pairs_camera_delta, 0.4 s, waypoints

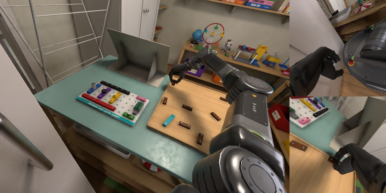R 192 -100 777, -14 73 67, -89 -39 24, 15, tips 15 31 124, 24 61 126, 7 61 125, -10 40 58, -21 40 52. L -247 790 288, -5 63 77, 19 77 -61, 31, tips 15 -23 124, 21 -70 126, 4 -70 125, -12 -71 122, -28 -73 109. Base. Head -45 34. Camera 1245, 14 -73 -66

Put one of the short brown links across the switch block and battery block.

R: position x=-73 y=+40 z=-74 rotation rx=-0.1 ry=-0.8 rz=-0.8 grip=-14 thumb thumb_x=+2 thumb_y=+21 thumb_z=-7 index index_x=-2 index_y=-10 index_z=-3 middle middle_x=-1 middle_y=-10 middle_z=-4 ring ring_x=+0 ring_y=+1 ring_z=-1 little little_x=+0 little_y=+2 little_z=-2 | L: position x=+0 y=+0 z=+0 grip=-1 thumb thumb_x=+0 thumb_y=+0 thumb_z=+0 index index_x=+0 index_y=+0 index_z=+0 middle middle_x=+0 middle_y=+0 middle_z=+0 little little_x=+0 little_y=-1 little_z=+0 | base forward=+0 left=+0 turn_left=+0.0
